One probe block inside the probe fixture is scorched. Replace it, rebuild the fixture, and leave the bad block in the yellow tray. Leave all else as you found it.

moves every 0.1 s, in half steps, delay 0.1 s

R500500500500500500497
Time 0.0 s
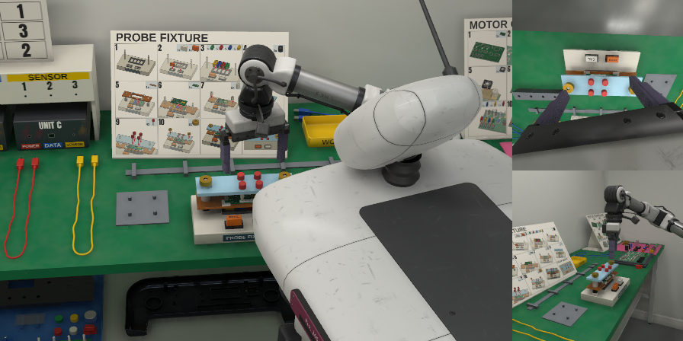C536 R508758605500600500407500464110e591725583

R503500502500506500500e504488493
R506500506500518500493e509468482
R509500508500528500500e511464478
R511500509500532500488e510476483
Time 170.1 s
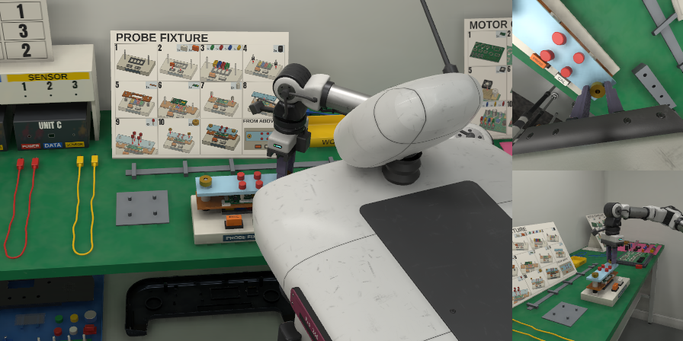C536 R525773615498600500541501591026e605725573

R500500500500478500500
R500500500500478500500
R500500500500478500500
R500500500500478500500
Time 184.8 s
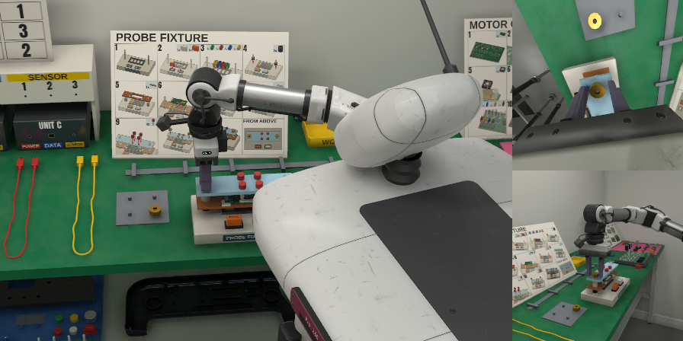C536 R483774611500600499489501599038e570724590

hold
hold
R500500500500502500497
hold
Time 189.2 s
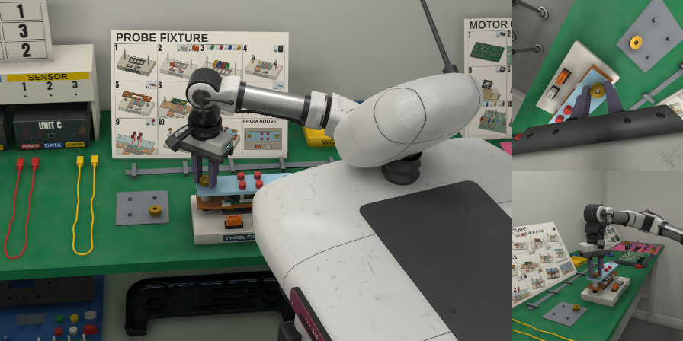C536 R483774611501600499413501550026e570730592

R500500500500488500500
hold
hold
R500500500500486500500
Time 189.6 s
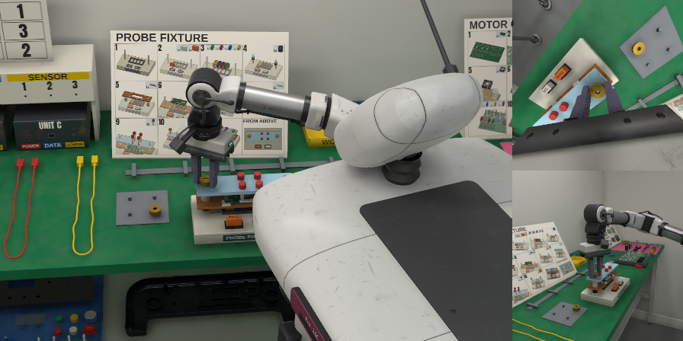C536 R483774611501600500408501540026e570730593

R502500501500462500500
R502500501500444500500
R500500500500438500500
R500500500500438500500
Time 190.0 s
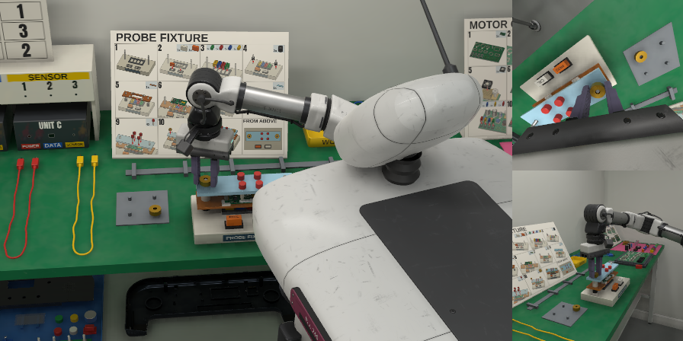C536 R483774611501600500401501517026e570732593

R500500500500438500500
R502500501500438500500
R502500501500438500500
R502500501500438500500
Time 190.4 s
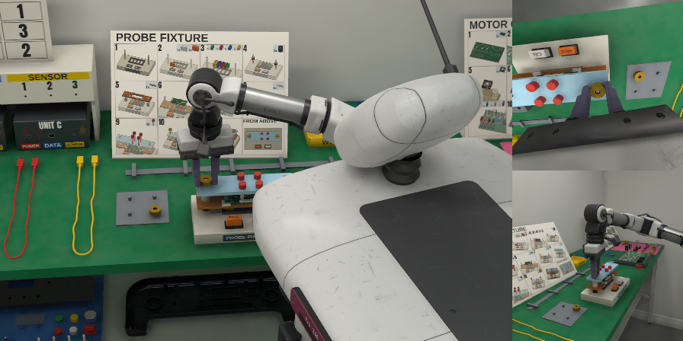C536 R483774611501600500404501471026e570734593

R500500500500436500500
R500500500498436499500
R500500500498438499500
R500500500500452500500
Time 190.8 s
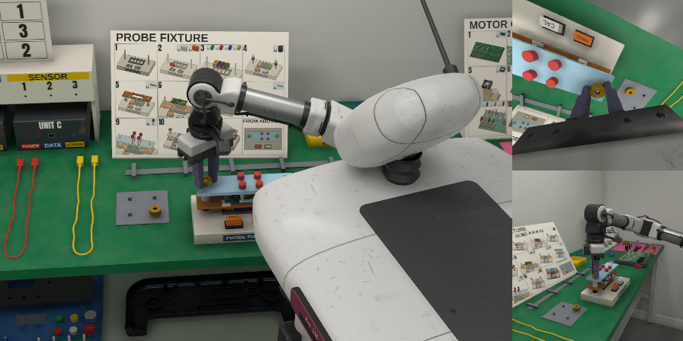C536 R483774611501600500428501431026e569737594

R500500500499476502500
hold
R500500500500500500500
hold
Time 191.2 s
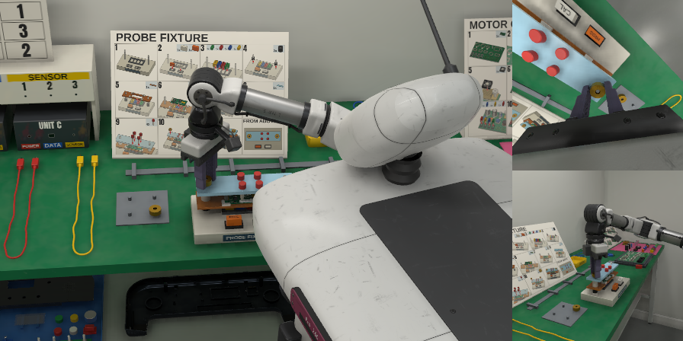C536 R483774611501600500445500416026e569738594

hold
R500498500e501492498
Re502486497
R500500500e500500500
hold
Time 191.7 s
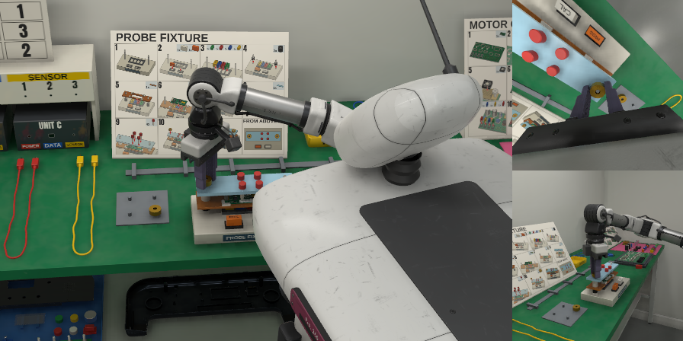C536 R483774611501600500445500417026e569736594

hold
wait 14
R500500500500500500515
hold
hold
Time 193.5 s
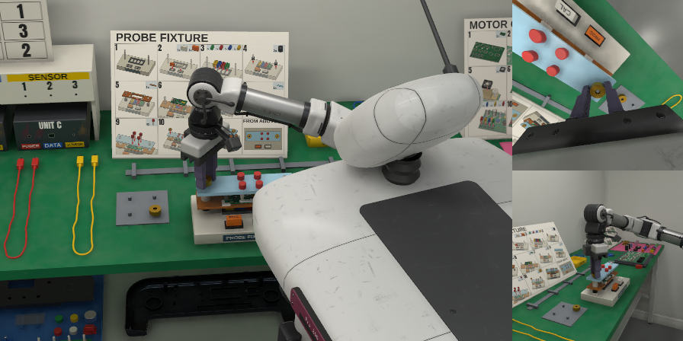C536 R483774611501600500445500417027e569737594

hold
hold
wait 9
R500500500500506500500
R500500500500528500500
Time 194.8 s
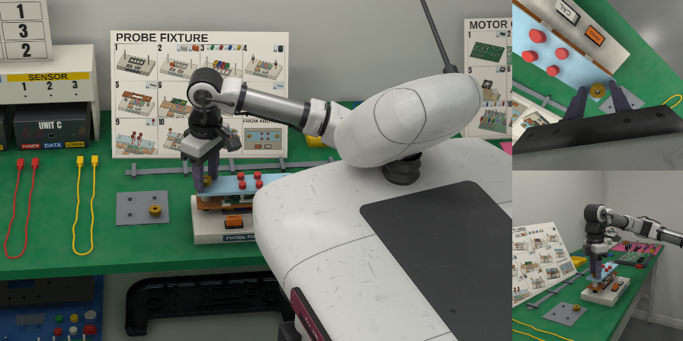C536 R483774611501600500445500417041e569737594

R500500500500550500500
R499500502500560500500
R499500502500562500500
R500500500500564500500
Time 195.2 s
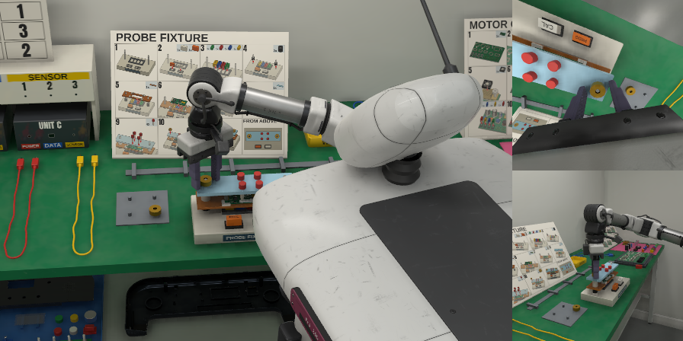C536 R483774611501600500419500442041e569736594

R500500500500564500500
R500500500500562500500
R500500500500562500500
R500500500500562500500
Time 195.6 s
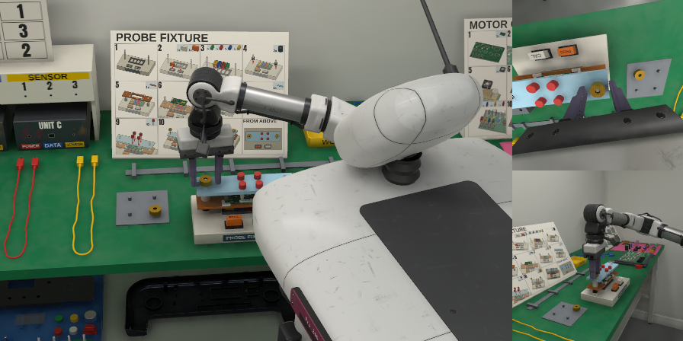C536 R483774611501600499401501485041e570733593

R500500500500562500500
R500500500500562500500
R500500500500562500500
R498500499500562500500
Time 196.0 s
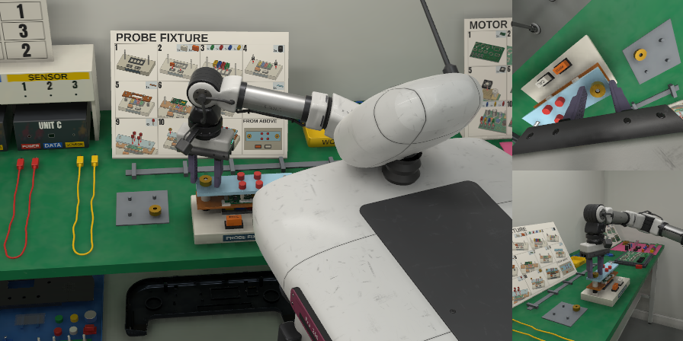C536 R483774611500600499405501531041e570730592

R497500501500562500500
R500500500500562500500
R500500500500562500500
R500500500500562500500
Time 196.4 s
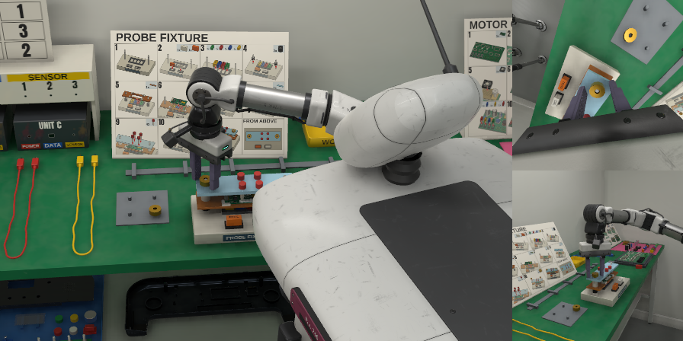C536 R483774611500600499429501571041e570727592

R500500500501562498500
R503500499501562498500
R501500498500562500500
R500500500500562500500
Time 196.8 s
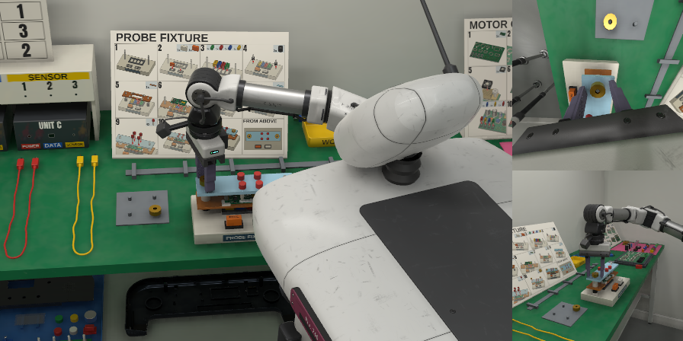C536 R483774611501600499468501595041e570724591

R500500500500562500500
R500498500502562501500
R500498500502562501500
R500500500500562500500
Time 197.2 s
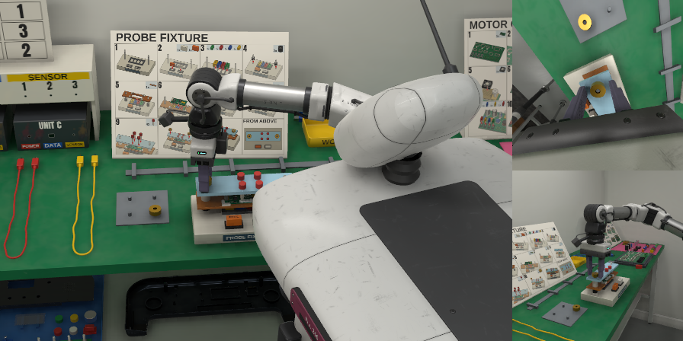C536 R483774611500600500514500599041e571720589

R499500502500562500500
R499500502500556500500
R500500500500534500500
R500500500
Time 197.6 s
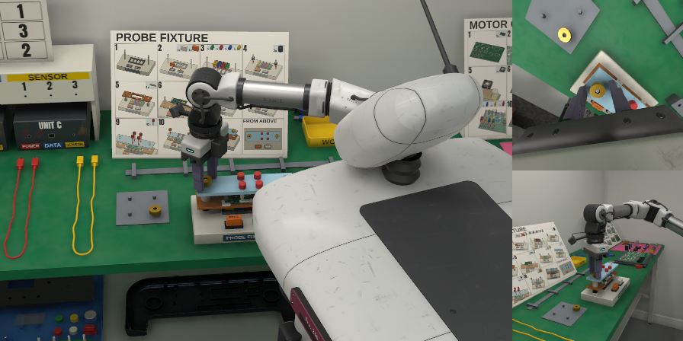C536 R483774611500600500554500584041e570717588

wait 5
R500500500500500500497
hold
hold
hold
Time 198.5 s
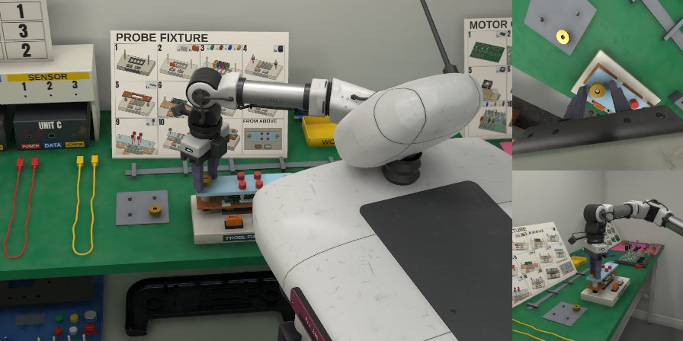C536 R483774611500600500555500584041e570716588

R500500500500500500497
hold
R500500500500500500497
hold
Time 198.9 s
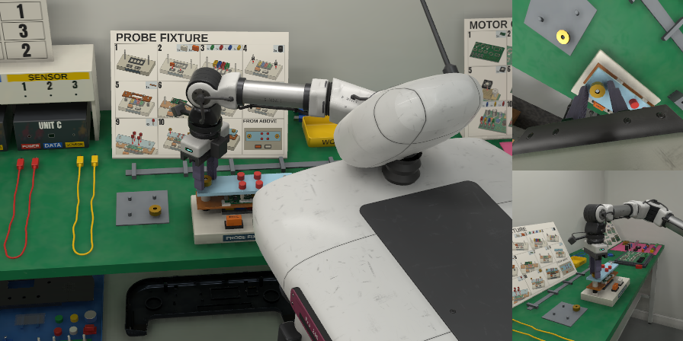C536 R483774611500600500555500583035e570716588

R500500500500500500497
hold
R500500500500500500497
hold
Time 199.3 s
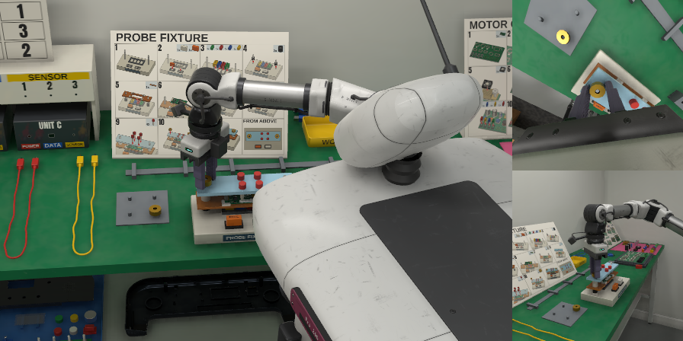C536 R483774611500600500555500583029e570716588

R500500500500500500497
hold
hold
hold
hold
hold
hold
R500500500500500500497
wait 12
R500500500500492500500
R500500500500464500500
R500500500500436500500
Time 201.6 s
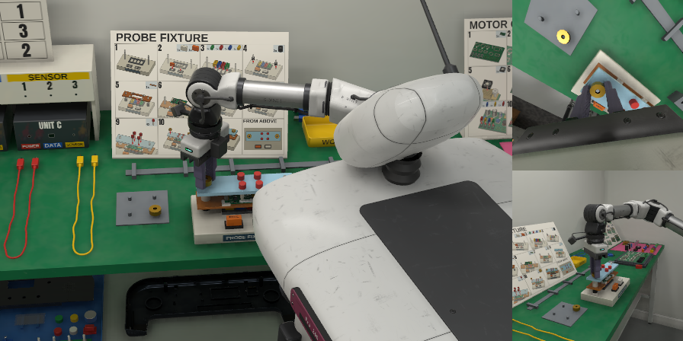C536 R483774611500600500553500585026e570716588

R500500500500422500500
R500500500500420500500
R500500500500420500500
R500500500500420500500
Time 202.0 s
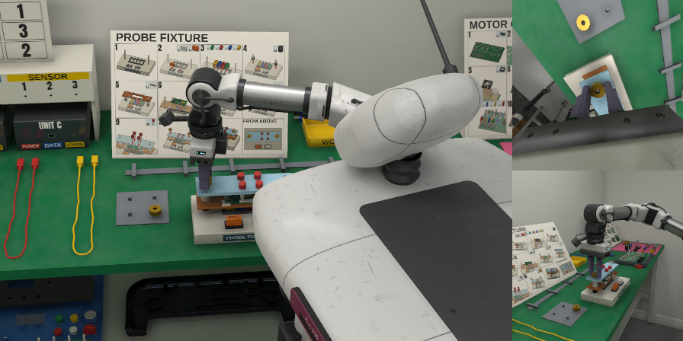C536 R483774611500600500503500600026e570721589

R500500500500418500500
R500500500498418499500
R500500500498420499500
R500500500499420502500
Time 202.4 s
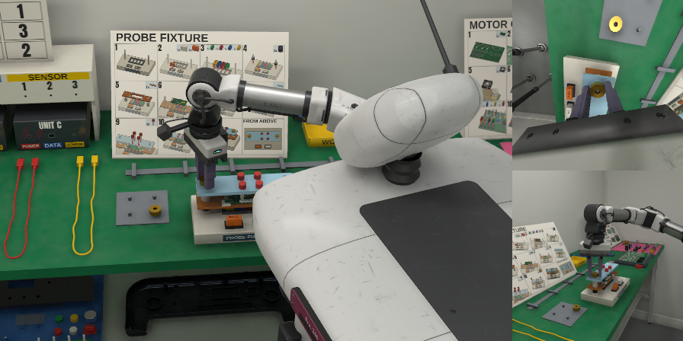C536 R483774611501600500446501584026e570725591

R500500500499420502500
R500500500500420500500
R500500500500420500500
R500500500500420500500
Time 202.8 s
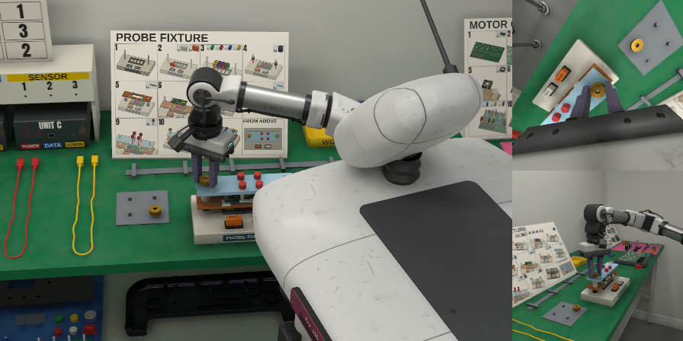C536 R483774611500600500408501540026e570729592

R500500500500420500500
R500500500500420500500
R500500500500418500500
R500500500500418500500
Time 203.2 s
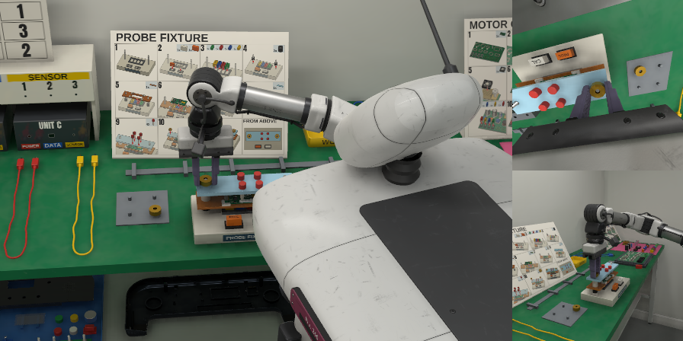C536 R483774611501600500402501481026e570733593

R500500500500420500500
R500500500500420500500
R500500500498428499500
R500500500498456499500
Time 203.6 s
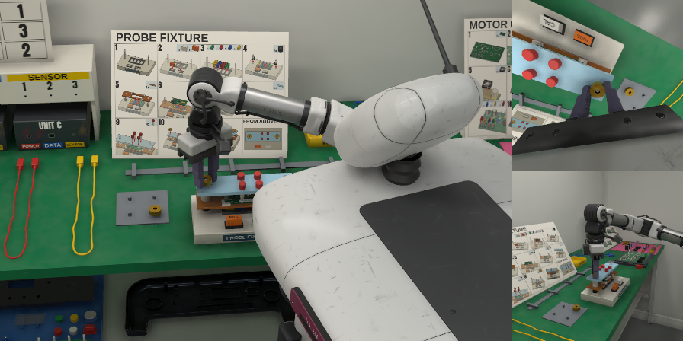C536 R483774611501600500430501429026e569736594

R500500500500484500500
hold
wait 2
R500500500500500500500
R500498500e502488497
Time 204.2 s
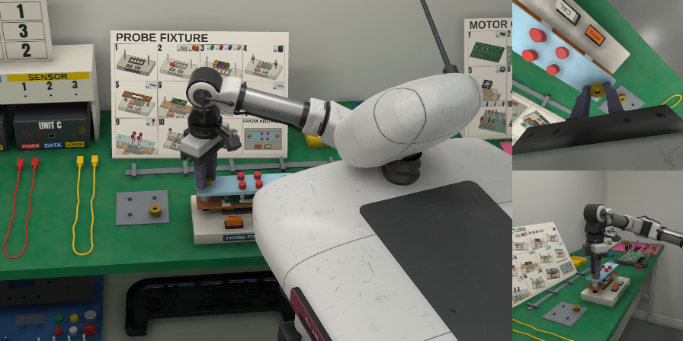C536 R483774611501600500445500416026e569737594

Re502482497
R500500500e500502500
hold
hold
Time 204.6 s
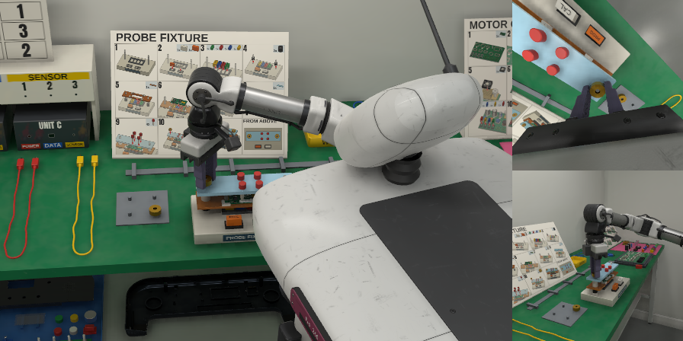C536 R483774611501600500445500416026e569735594

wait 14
R500500500500500500515
hold
hold
hold
hold
hold
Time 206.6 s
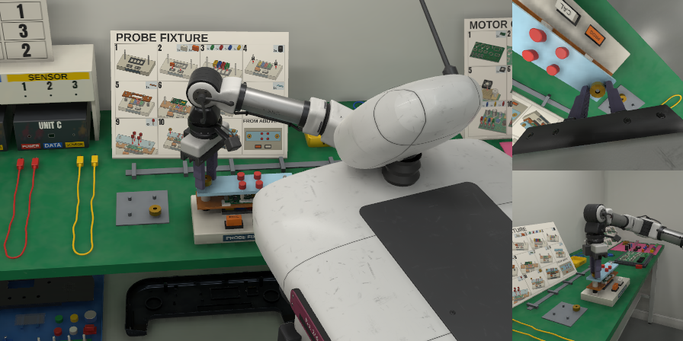C536 R483774611501600500445500416038e569736594

hold
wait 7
R500500500500510500500
R500500500500534500500
R500500500500554500500
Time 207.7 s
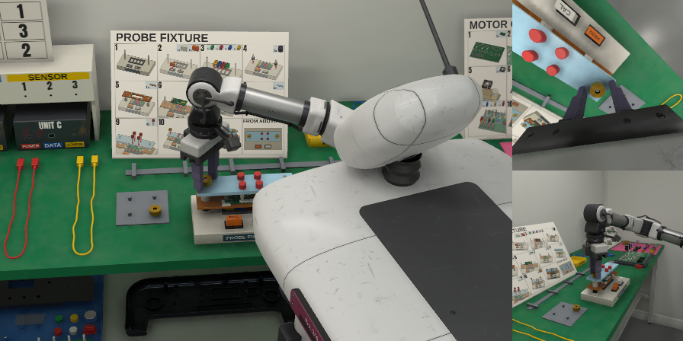C536 R483774611501600500443500418041e569736594

R500500500500562500500
R500500500500562500500
R500500500500562500500
R500500500500562500500
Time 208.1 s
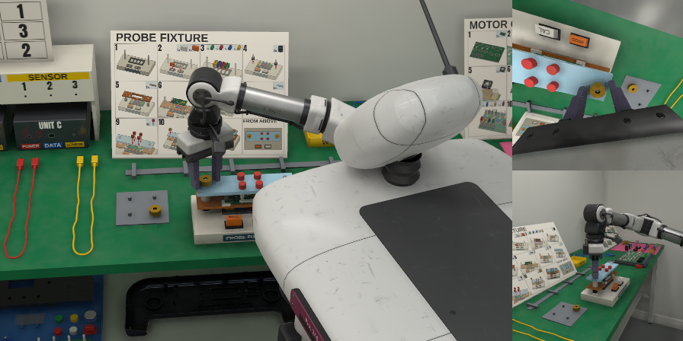C536 R483774611501600500414501449041e569734593

R500500500500562500500
R500500500500562500500
R500500500500562500500
R500500500500562500500
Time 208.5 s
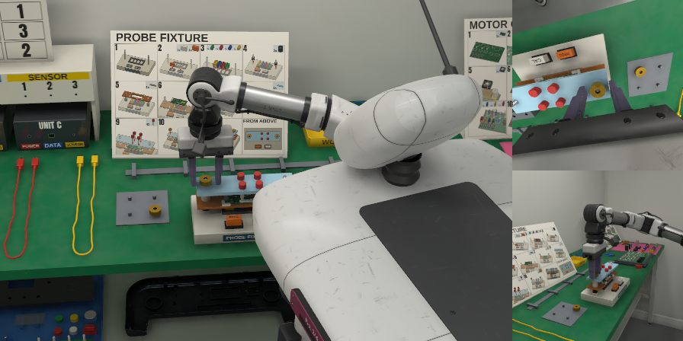C536 R483774611501600499400501493041e570731593

R500500500500562500500
R500498500500562500500
R498498499500562500500
R500500500500562500500
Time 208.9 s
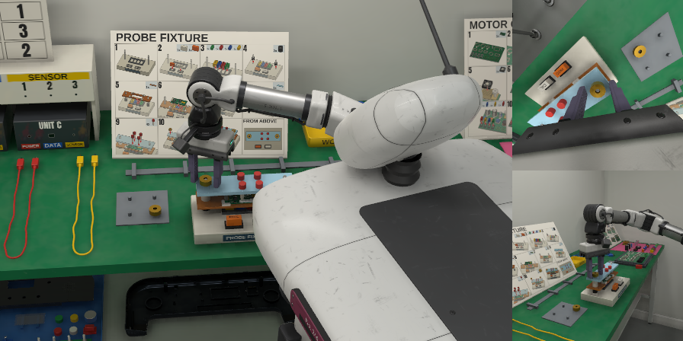C536 R483774611501600499408501538041e570728592

R500500500500562500500
R500500500500562500500
R500500500500562500500
R500500500501562498500
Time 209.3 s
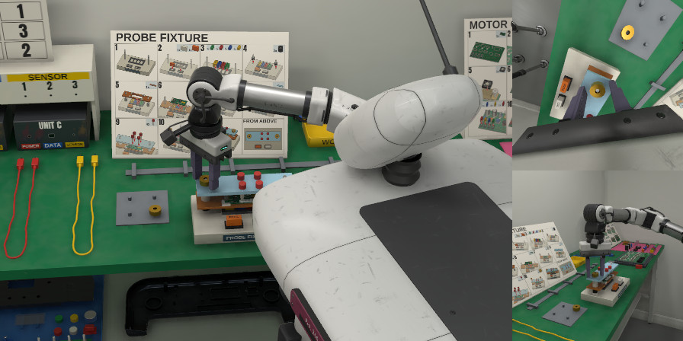C536 R483774611500600499435501576041e570725591

R500500500501562498500
R500500500500562500500
R500500500502562501500
R500500500502562501500
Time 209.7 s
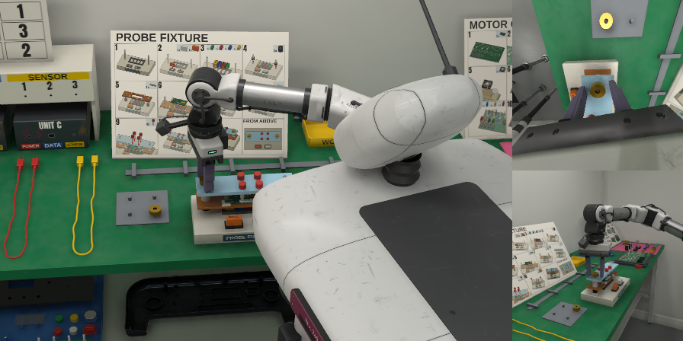C536 R483774611500600499476501597041e570721589

R500500500500562500500
R500500500500562500500
R500500500500562500500
R500500500500562500500
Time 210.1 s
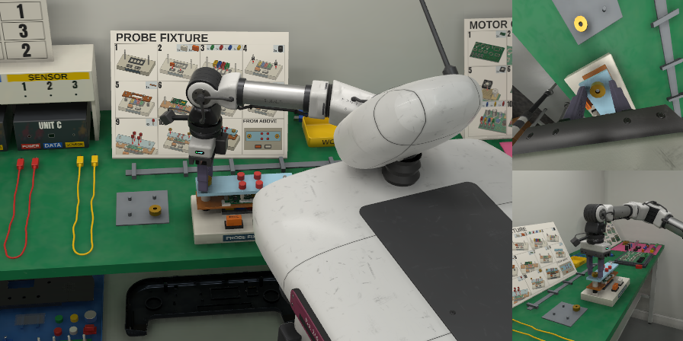C536 R483774611500600500522500598041e570718588

R500500500500552500500
R500500500500528500500
hold
hold
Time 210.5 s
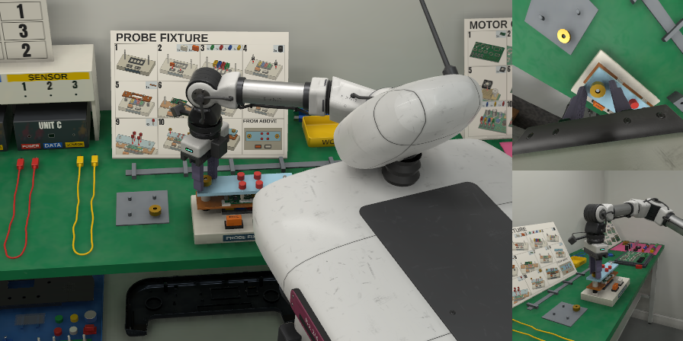C536 R483774611500600500554500584041e570714587

R500500500500500500500
hold
hold
hold
R500500500500500500497
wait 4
R500500500500500500497
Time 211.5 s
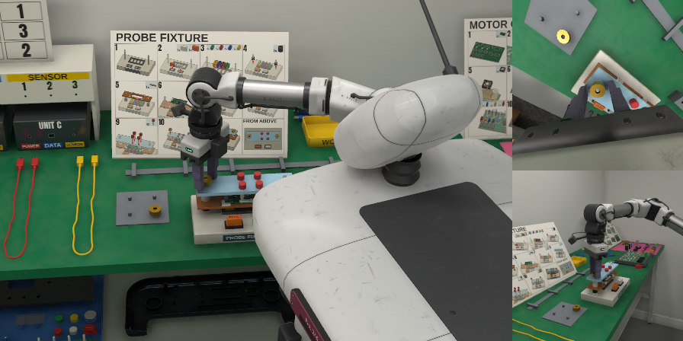C536 R483774611500600500555500584038e570714587

hold
R500500500500500500497
hold
R500500500500500500497
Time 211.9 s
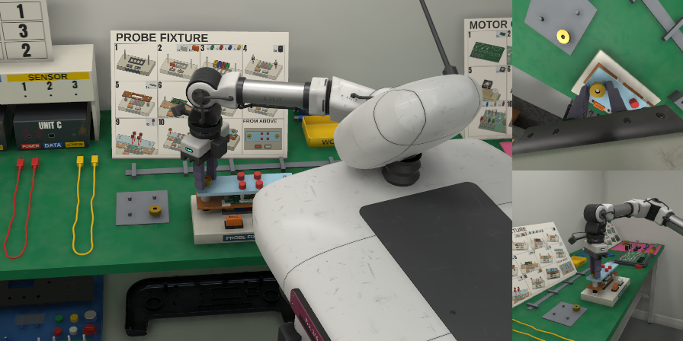C536 R483774611500600500555500584032e570714587

hold
R500500500500500500497
hold
R500500500500500500497
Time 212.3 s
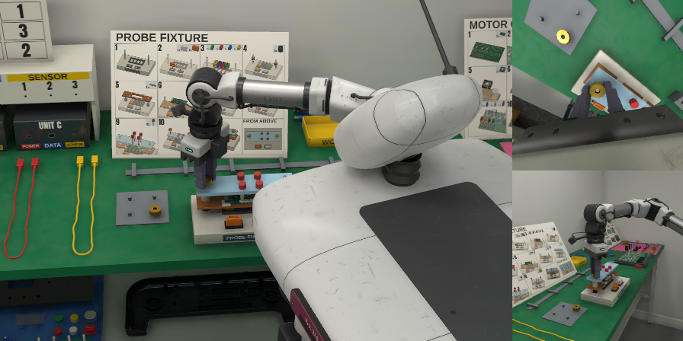C536 R483774611500600500555500584026e570714587

hold
hold
hold
R500500500500500500497
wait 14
R500500500500488500500
R500500500500458500500
R500500500500430500500
R500500500500420500500
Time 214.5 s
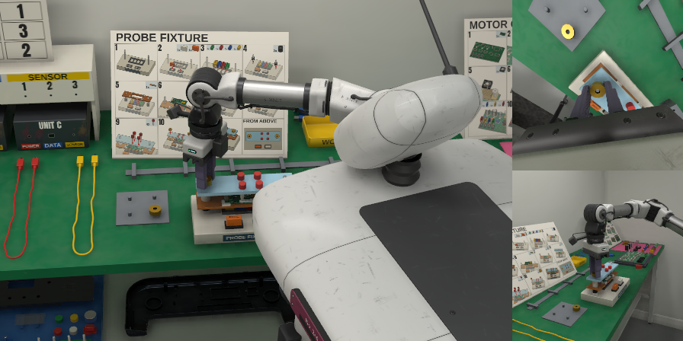C536 R483774611500600500537500593026e570716587

R500500500500420500500
R500500500500420500500
R500500500499420502500
R500500500499420502500
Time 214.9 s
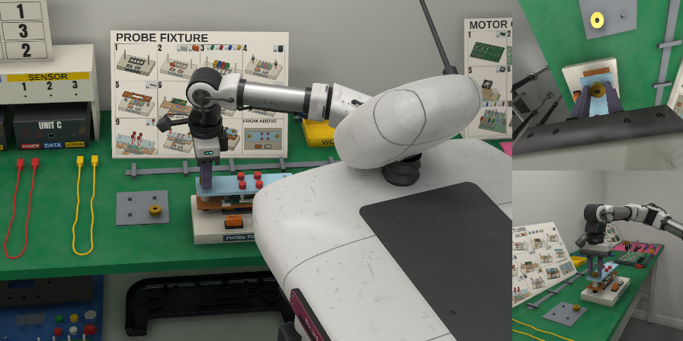C536 R483774611500600500478500597026e571721589

R500500500500420500500
R500500500500418500500
R500500500500418500500
R500500500498420499500
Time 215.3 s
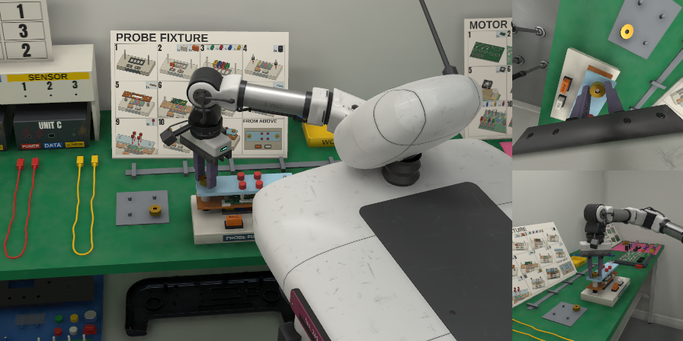C536 R483774611500600499426500568026e571726591

R500500500498420499500
R500500500500420500500
R500500500500420500500
R500500500500420500500
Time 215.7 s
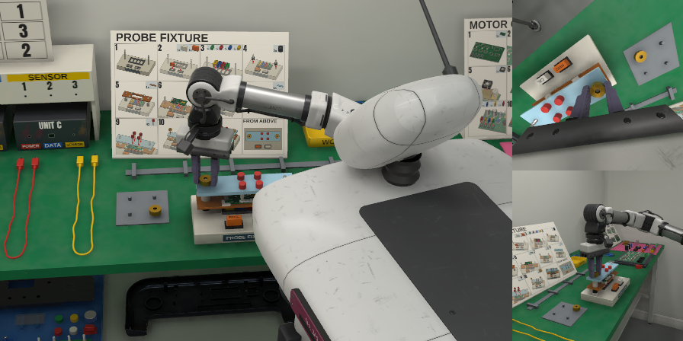C536 R483774611501600500401501515026e570730592

R500500500500420500500
R500500500500420500500
R500500500500420500500
R500500500500418500500
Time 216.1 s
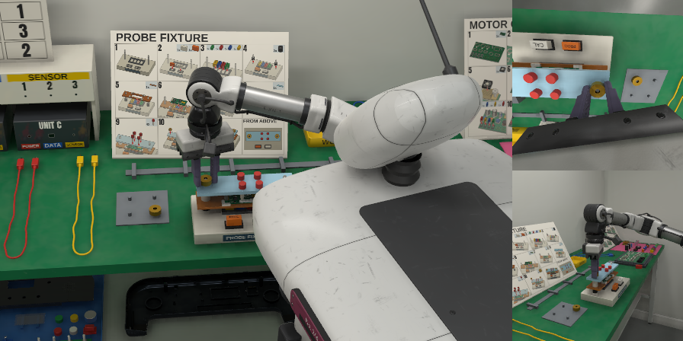C536 R483774611501600500410501457026e569733593

R501500498498418499500
R501500498498432499500
R500500500500464500500
hold
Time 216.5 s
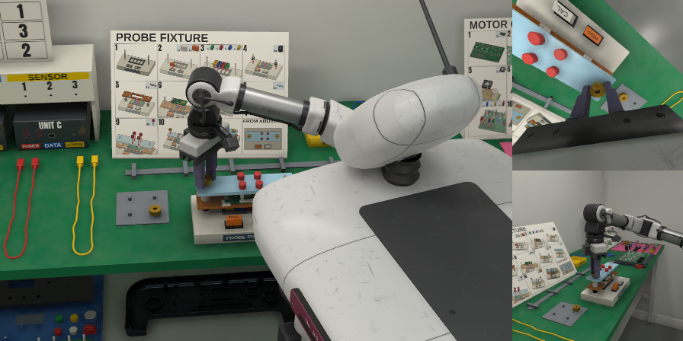C536 R483774611501600500444501417026e569736594

hold
R500500500500500500500
hold
Re502490497
R500498500
Re502484497
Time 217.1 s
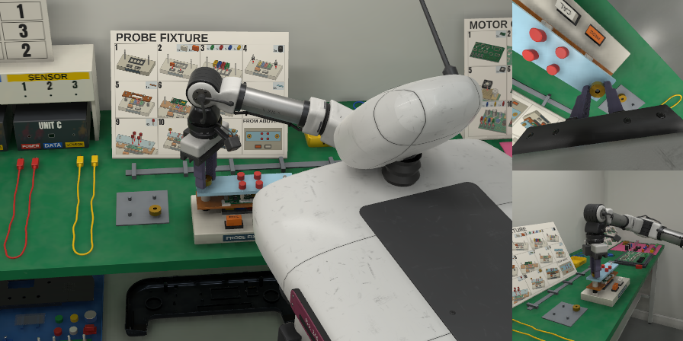C536 R483774611501600500445501416026e569735594

R500496500
R500500500e499506502
hold
hold
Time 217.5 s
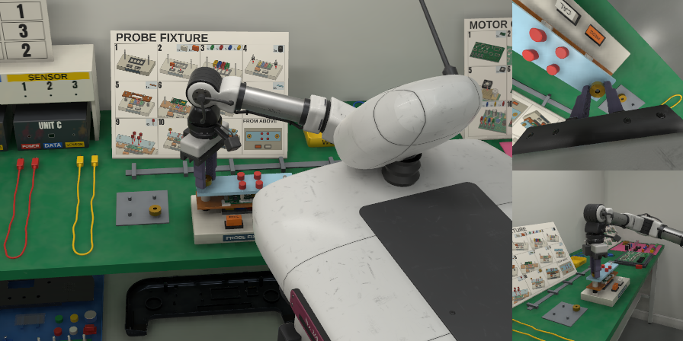C536 R483774611501600500445501416026e569734593

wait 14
R500500500500500500515
hold
hold
hold
hold
hold
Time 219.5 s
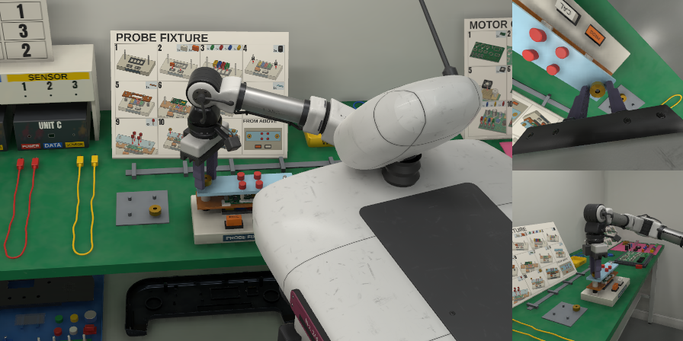C536 R483774611501600500445501416039e569735594

hold
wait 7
R500500500500512500500
R500500500500536500500
R500500500500554500500
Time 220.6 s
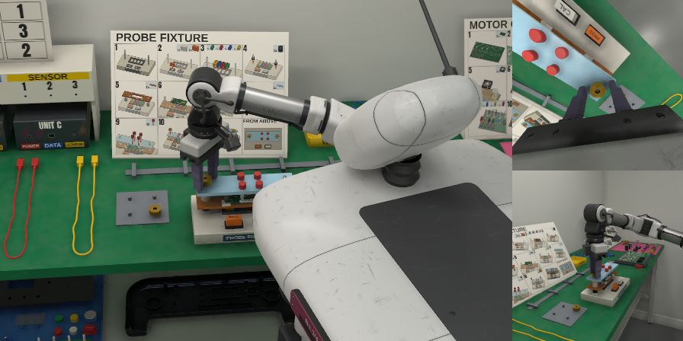C536 R483774611501600500442501418041e569735593

R500500500500562500500
R500500500500564500500
R500500500500562500500
R500500500500562500500
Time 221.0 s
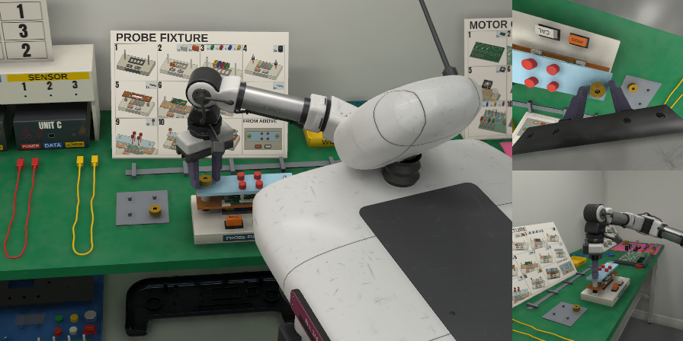C536 R483774611501600500413501450041e569732593

R500500500500562500500
R500500500500562500500
R500500500500562500500
R500500500500562500500
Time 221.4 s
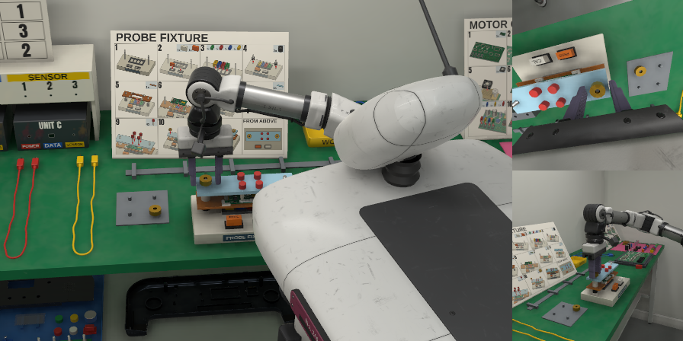C536 R483774611501600499400501494041e570730592

R501500498500562500500
R501500498500562500500
R500500500500562500500
R499500502500562500500
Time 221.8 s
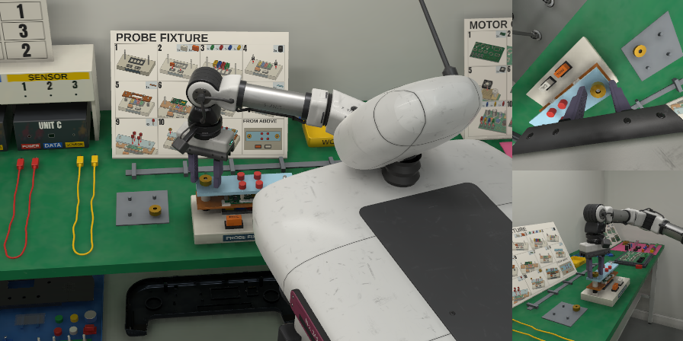C536 R483774611501600499408501540041e570727591

R499500502500562500500
R500498500501562498500
R500500500501562498500
R498500499500562500500
